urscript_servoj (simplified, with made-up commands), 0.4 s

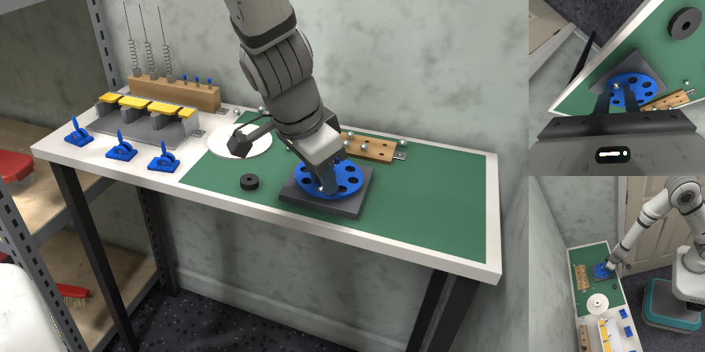R joints -17 33 121 -58 12 84, 569 112 802, 36 -8 -93, 20 98 0, 24. Torso joints 443. Camera 189 -224 1192, 49 63 -60, 78 -63 -2
servoj([-0.2929, 0.5841, 2.1070, -1.0141, 0.2110, 1.4645])
rq_move(200)
set_torso([0.443])

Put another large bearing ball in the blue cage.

servoj([-0.2913, 0.5659, 2.1082, -0.9477, 0.2165, 1.3872])
rq_move(186)
